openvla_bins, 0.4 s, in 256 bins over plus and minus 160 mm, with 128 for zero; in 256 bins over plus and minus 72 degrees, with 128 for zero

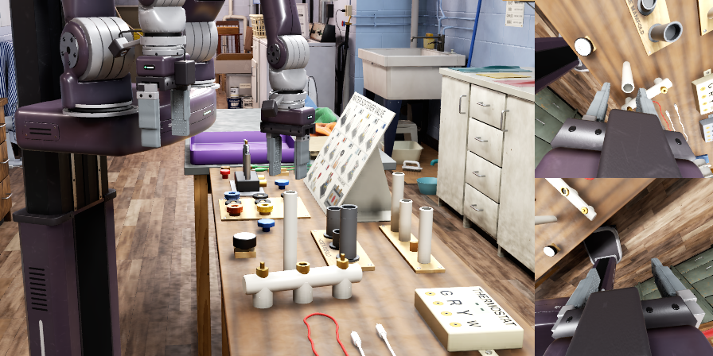R -159 -70 1180, 0 97 23, -32 22 -92, 94. L 39 -15 1442, 1 97 23, 83 13 -55, 48. Base. Camera 527, 0 -97 -23

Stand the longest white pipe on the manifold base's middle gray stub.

128 128 128 128 128 128 255 129 129 120 128 134 129 131 128 128 128
